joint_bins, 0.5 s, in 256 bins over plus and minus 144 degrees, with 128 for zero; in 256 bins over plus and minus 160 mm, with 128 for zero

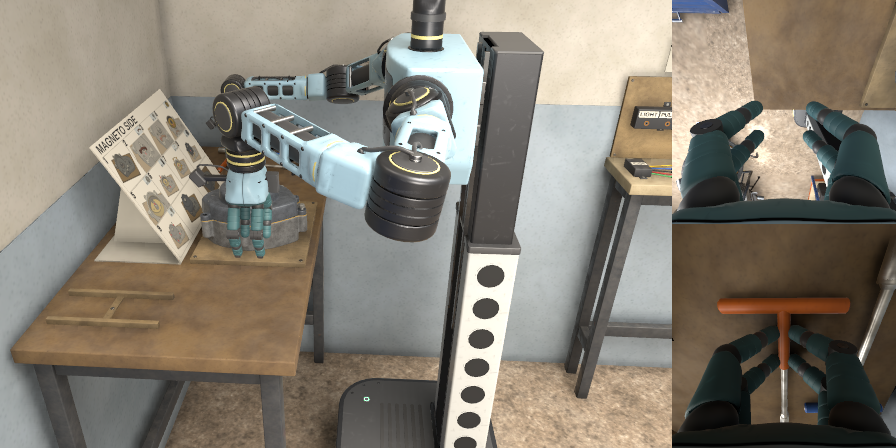R joints 47 48 -41 62 60 -89 98, 535 -440 855, 0 0 -100, -9 -100 0, 6, tips 18 -11 130, 19 12 131, -19 11 131, -19 -11 131. L joints 68 88 -59 132 -84 97 -46, 344 320 1031, 0 -1 -100, 0 -100 1, 44, tips 19 31 131, 19 -30 131, -19 -31 131, -19 30 131. Torso joints 722. Base. Camera 155 1162 1520, 5 -88 -47, -100 -6 0

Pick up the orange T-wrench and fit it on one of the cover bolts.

129 129 129 131 129 125 129 0 128 128 128 128 128 128 128 128 128 128 128 128 128 128 128 128 128 128 128 102 128 128 128 128 128 128 128 128 128 128 128 128 128 128 128 128
